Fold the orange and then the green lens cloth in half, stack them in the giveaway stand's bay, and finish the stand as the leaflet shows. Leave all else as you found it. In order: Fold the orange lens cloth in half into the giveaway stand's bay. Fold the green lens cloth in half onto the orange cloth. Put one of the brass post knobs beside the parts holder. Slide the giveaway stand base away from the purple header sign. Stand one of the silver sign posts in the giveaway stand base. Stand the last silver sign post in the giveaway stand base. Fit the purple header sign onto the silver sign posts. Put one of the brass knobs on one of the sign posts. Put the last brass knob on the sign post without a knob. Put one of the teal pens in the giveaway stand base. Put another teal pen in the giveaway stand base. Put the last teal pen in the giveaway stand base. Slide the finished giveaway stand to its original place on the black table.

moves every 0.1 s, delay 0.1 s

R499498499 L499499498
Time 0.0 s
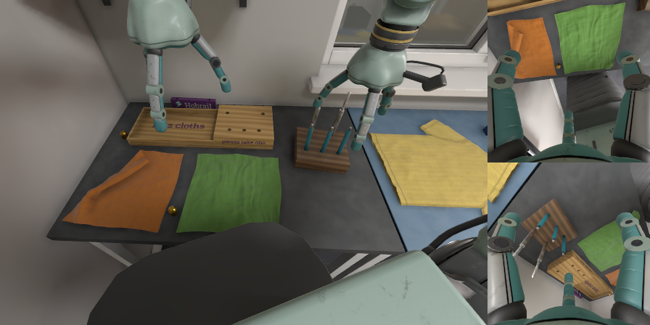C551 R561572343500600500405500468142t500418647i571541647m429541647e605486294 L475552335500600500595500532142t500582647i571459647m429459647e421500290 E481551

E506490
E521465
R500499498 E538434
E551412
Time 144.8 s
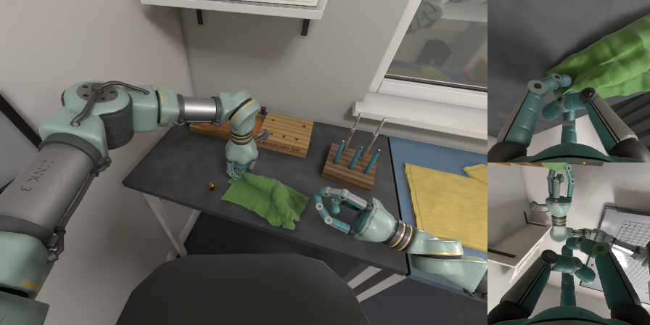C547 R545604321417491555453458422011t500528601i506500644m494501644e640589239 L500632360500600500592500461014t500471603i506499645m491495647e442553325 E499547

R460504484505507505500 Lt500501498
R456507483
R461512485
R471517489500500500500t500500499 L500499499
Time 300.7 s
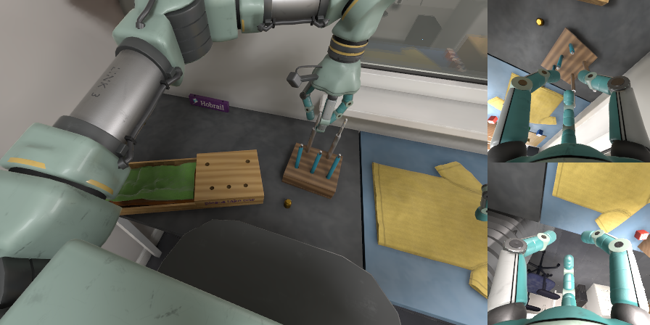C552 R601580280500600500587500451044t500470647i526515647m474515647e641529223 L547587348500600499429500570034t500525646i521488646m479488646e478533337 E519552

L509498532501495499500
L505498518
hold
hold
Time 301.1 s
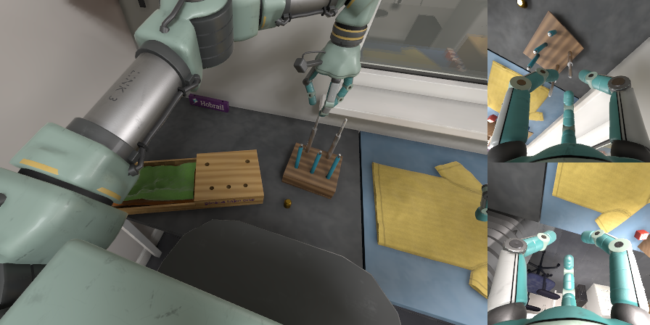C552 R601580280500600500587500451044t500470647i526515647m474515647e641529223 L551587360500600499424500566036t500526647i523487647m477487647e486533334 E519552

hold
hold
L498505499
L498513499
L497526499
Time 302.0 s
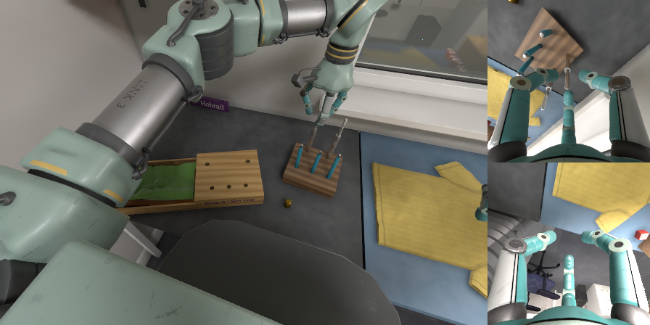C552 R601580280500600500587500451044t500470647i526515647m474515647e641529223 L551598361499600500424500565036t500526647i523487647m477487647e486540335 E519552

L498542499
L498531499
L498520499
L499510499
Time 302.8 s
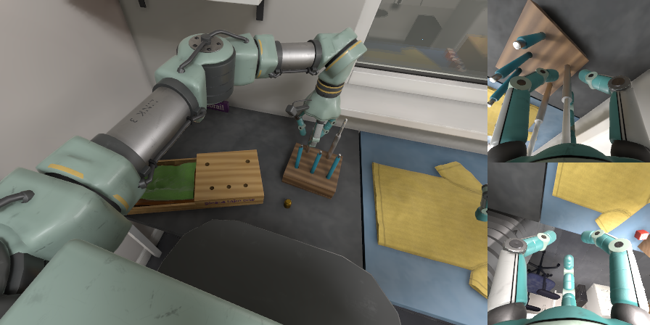C552 R601580280500600500587500451044t500470647i526515647m474515647e641529223 L551615361499600500424499565036t500526647i523487647m477487647e485551336 E519552

Lt500495500i496502500m505503500
hold
Lt500495500i495502500m505503500
Lt500495500i495502500m505503500
Lt500495500i496503500m505503500
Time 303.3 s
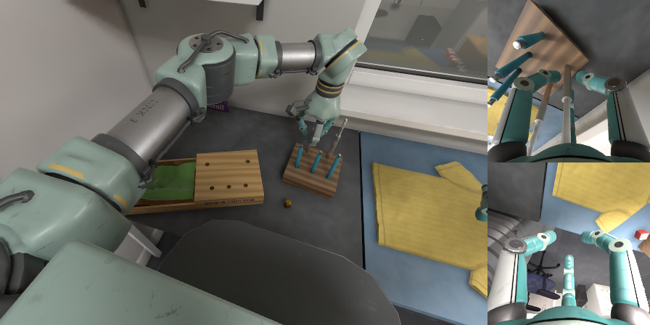C552 R601580280500600500587500451044t500470647i526515647m474515647e641529223 L551615361499600500424499565026t500521647i519489647m482490647e485551336 E519552

Lt500495500i496503500m505503500
Lt500495500i496503500m505503500
Lt500495500i495503500m505503500
Lt500495500i495503500m505503500
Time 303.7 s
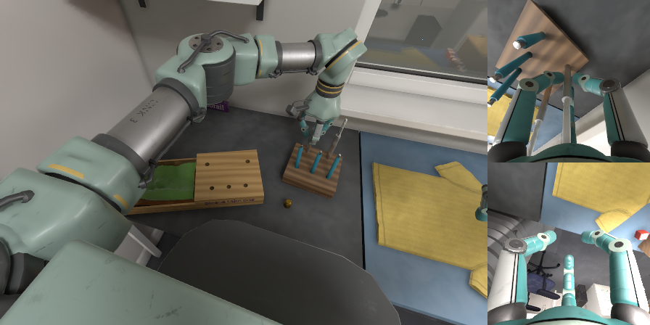C552 R601580280500600500587500451044t500470647i526515647m474515647e641529223 L551615361499600500424499565014t500514647i514492647m488493647e485551336 E519552

Lt500496500i495503500m503502499
Lt500497498i495503497m506503496
Lt500493495i489506492m512507492
Lt500489493i485508489m516509489
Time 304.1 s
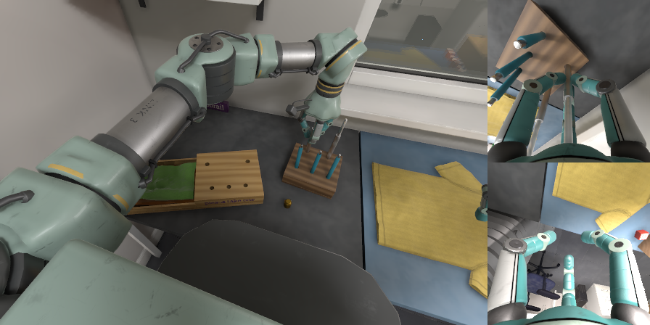C552 R601580280500600500587500451044t500470647i526515647m474515647e641529223 L551615361499600500424499565009t500512647i512494647m489494647e485551336 E519552

Li484508490m516508490
Lt500489494i485508491
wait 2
L498493499
L498487499
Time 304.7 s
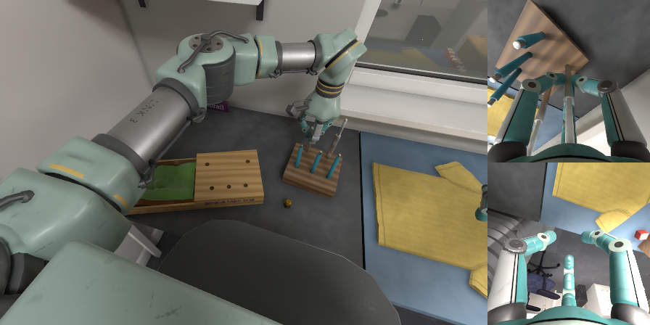C552 R601580280500600500587500451044t500470647i526515647m474515647e641529223 L551615361499600500424499565007t500511645i511494646m490495646e485551336 E519552

L498475499
L498465499
L495457497
L489455494500499500500
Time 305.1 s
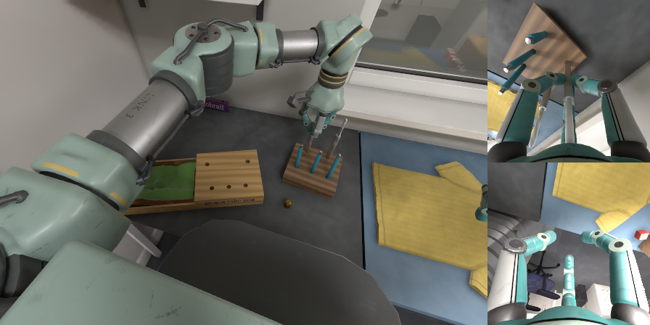C552 R601580280500600500587500451044t500470647i526515647m474515647e641529223 L551608361499600500424499565007t500511645i511494646m490495646e485547336 E519552

L476462488500497500500
L463472483500496500500
L450484478500495500500e446496514
L442491475500494500500e438502513
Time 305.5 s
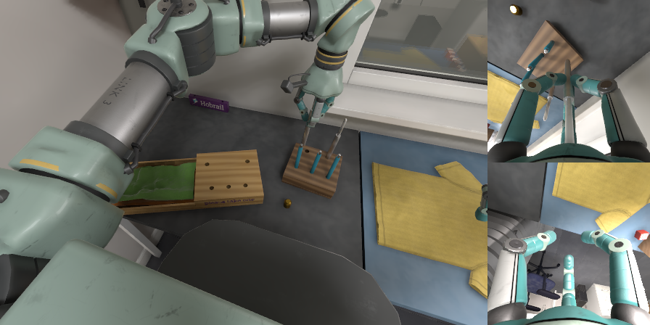C552 R601580280500600500587500451044t500470647i526515647m474515647e641529223 L543596358499600500422499563007t500511645i511494646m490495646e477539338 E519552

L437496474500494500500e435504510
L435497476500494500500
L434498481499494500500
L433497487499493500500
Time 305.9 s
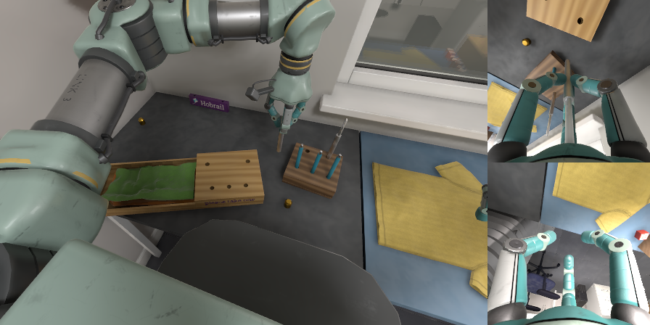C552 R601580280500600500587500451044t500470647i526515647m474515647e642529223 L524595350500600501418499558007t500511645i511494646m490495646e456539342 E519552

L432498492499493500500
L431498495500493500500
L430498496500494500500
L431498497500494501500
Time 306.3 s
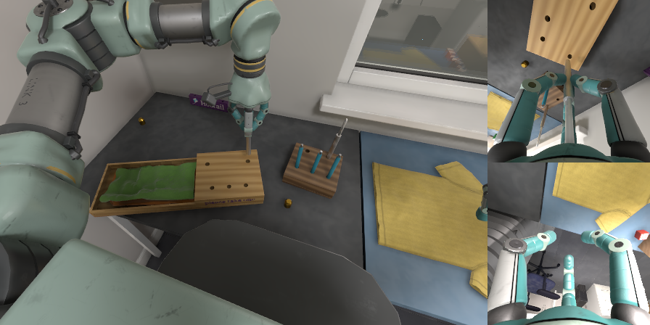C552 R601579280500600500587500451044t500470647i526515647m474515647e642529223 L502594347500600501414500551007t500511645i511494646m490495646e434540340 E519552

L434500497499494501500
L441502497499494501500
L454508498
L469512499500497500500
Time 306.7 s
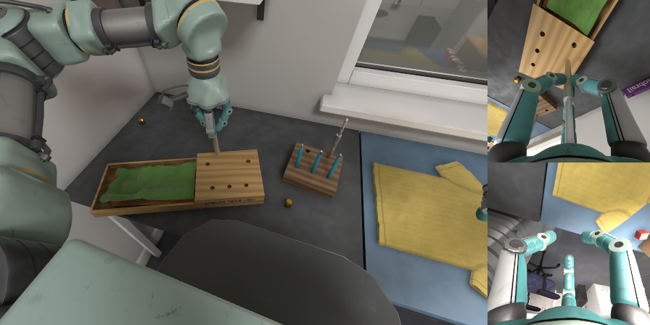C552 R601579280500600500587500451044t500470647i526515647m474515647e642529223 L481595347500600500411500545007t500511645i511494646m490495646e414541334 E519552

L483514499
L493512500
hold
L500503499
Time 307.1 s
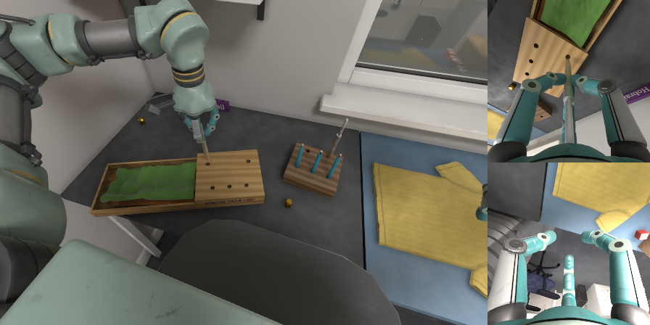C552 R601579280500600500587500451044t500470647i526515647m474515647e642529223 L475599347500600500410500544007t500511645i511494646m490495646e407544331 E519552

hold
hold
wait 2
L499500499
L499502499
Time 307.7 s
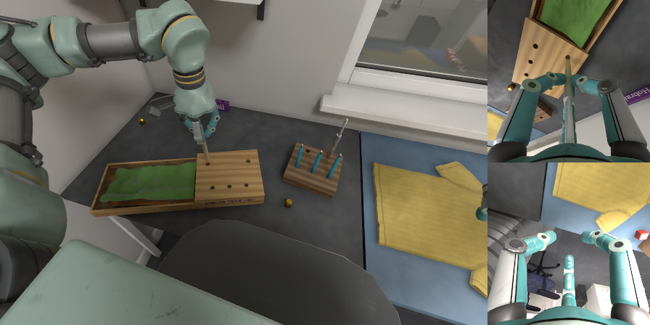C552 R601579280500600500587500451044t500470647i526515647m474515647e642529223 L475600347500600500410500544007t500511645i511494646m490495646e407544331 E519552

hold
hold
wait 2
L499500498
L498503498
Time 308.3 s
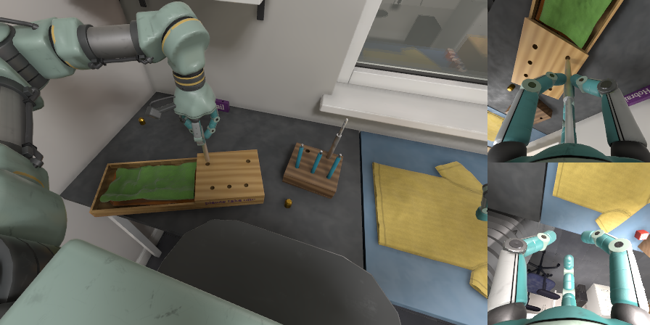C552 R601579280500600500587500451044t500470647i526515647m474515647e642529223 L475601347500600500410500544007t500511645i511494646m490495646e407545331 E519552

L497506498
L497508498
L498509499
L499510499
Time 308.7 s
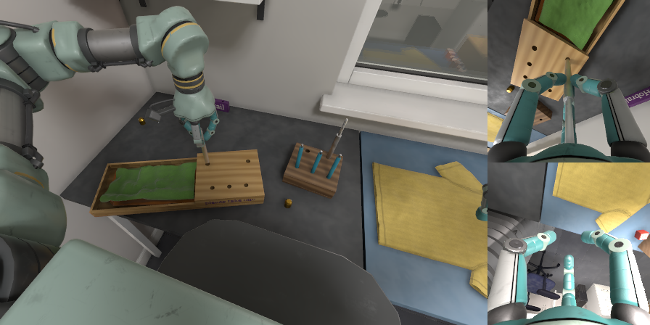C552 R601579280500600500587500451044t500470647i526515647m474515647e642529223 L475603347500600500410500544007t500511645i511494646m490495646e406546330 E519552

L500510499
L500510499
L500510499
L499510499
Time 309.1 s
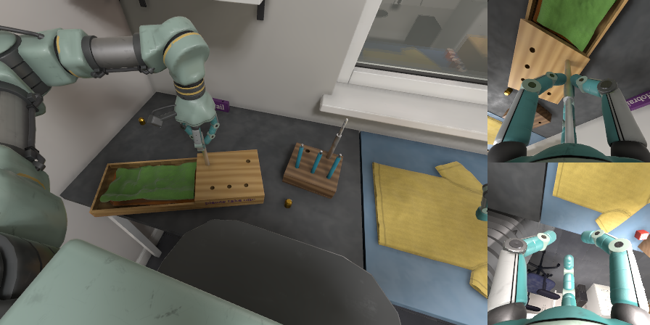C552 R601579280500600500587500451044t500470647i526515647m474515647e642529223 L475606347500600500410500543007t500511645i511494646m490495646e406548331 E519552

hold
hold
hold
hold
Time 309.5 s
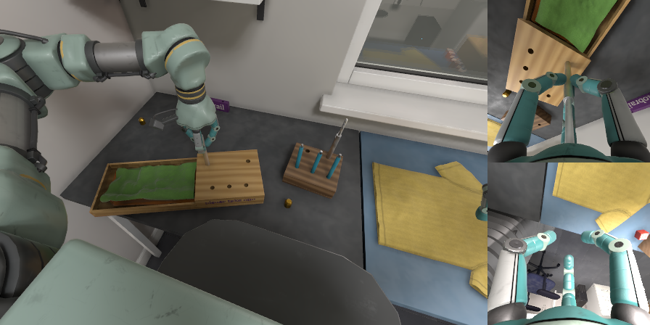C552 R601579280500600500587500451044t500470647i526515647m474515647e642529224 L475608347500600500410500544007t500511645i511494646m490495646e406549331 E519552

hold
L500505499
L500509499
L500514499
L500517500
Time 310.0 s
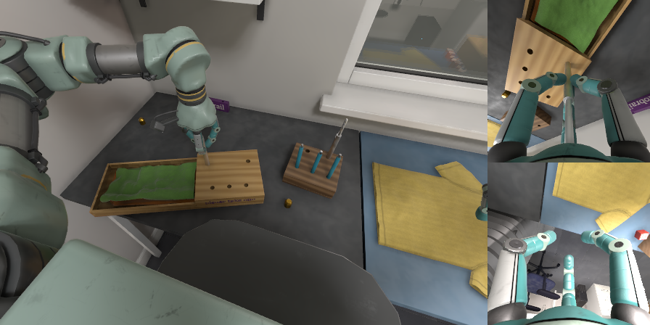C552 R601579280500600500587500451044t500470647i526515647m474515647e642529224 L475610347500600500410500544007t500511645i511494646m490495646e406549331 E519552

L500519500
L499518499
L499516499
L499513499
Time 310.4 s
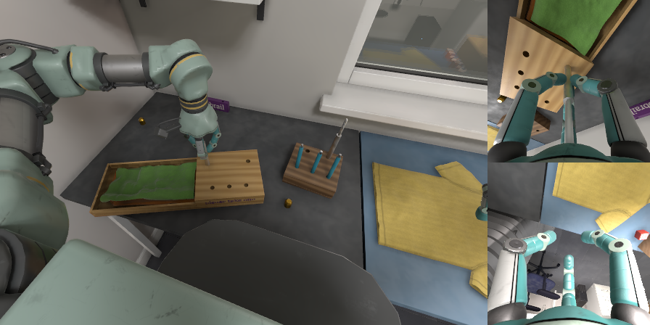C552 R601579280500600500587500451044t500470647i526515647m474515647e642529224 L475615347500600500410500544007t500511645i511494646m491495646e406552331 E519552

L499514499
hold
hold
hold
L497510499t500494497i492504496m508504496
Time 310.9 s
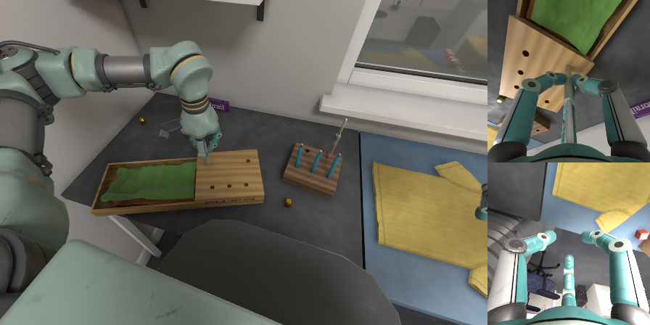C552 R601580281500600500587500451044t500470647i526515647m474515647e642529225 L475615348500600501410499544007t500511645i512495645m491496645e407553332 E519552

L497507499t500499500i499500500m500500501
L497502499t500501500i501499500m499499500
L497497499t500503500i502499500m498499500
L498491499t500504499i503499499m497498499
L498483499t500508500i507496500m492495500
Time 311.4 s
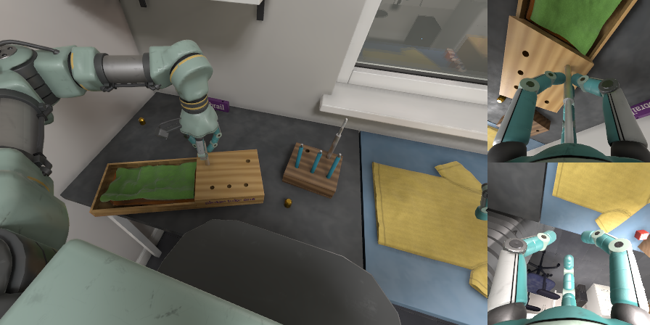C552 R601580281500600500587500451044t500470647i526515647m474515647e642529224 L475615347500600500410499544011t500513646i513494646m489494646e406553331 E519552

L499469499t500511501i509494501m488493500
L500456498m490494501
L502445498m494496501
L505439498t500502500e509465501
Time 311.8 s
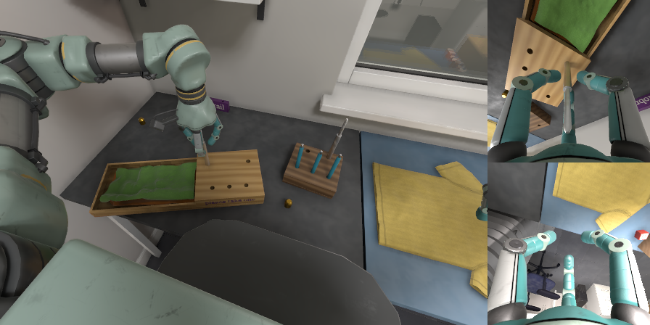C552 R601579280500600500587500451044t500470647i526515647m474515647e642529223 L475607347500600500410500544032t500524646i521489646m479488646e406548331 E519552

L517443498500499500500t500501500e518464505
L530452497i500499500e532469511
L547466497
L560476496500498500500
